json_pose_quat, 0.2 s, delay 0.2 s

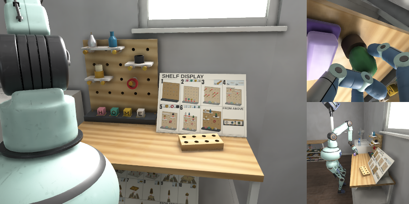R 368 208 49, 48 -7 -88, 87 -9 48, 37, tips 0 29 102, 23 12 149, -23 12 149. Base. Camera -424 -311 502, 93 15 -33, 15 -99 -2
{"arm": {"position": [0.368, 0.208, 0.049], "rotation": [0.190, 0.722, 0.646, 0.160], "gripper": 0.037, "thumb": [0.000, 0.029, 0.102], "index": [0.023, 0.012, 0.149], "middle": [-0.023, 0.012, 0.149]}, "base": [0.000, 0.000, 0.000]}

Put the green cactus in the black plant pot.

{"arm": {"position": [0.368, 0.208, 0.057], "rotation": [0.190, 0.722, 0.646, 0.159], "gripper": 0.021, "index": [0.014, 0.009, 0.147], "middle": [-0.015, 0.009, 0.147]}}
